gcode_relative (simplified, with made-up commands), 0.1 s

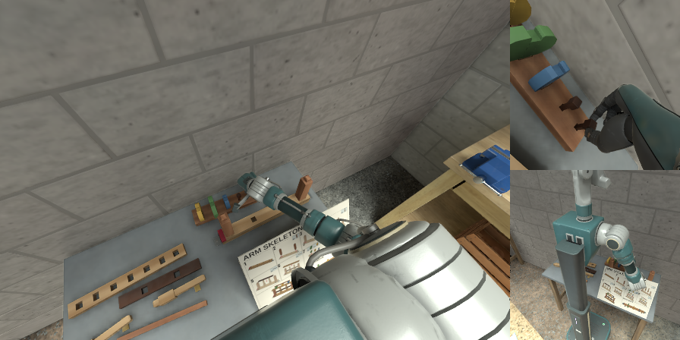R 505 -204 73, 5 -21 -98, 98 21 0, 2, tips 15 35 124, 17 61 125, 7 43 71, -10 40 63, -21 40 57. Base. Head -27 56. Camera 116 -36 866, 50 -25 -83, -45 -89 0

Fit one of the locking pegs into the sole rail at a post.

G91 G1 X0.0 Y0.0 Z1.0 A0.0 B0.0 C-1.5 S0.0
M100 (middle) 0.0 0.0 -1.0
M100 (little) -0.5 -1.0 -0.9
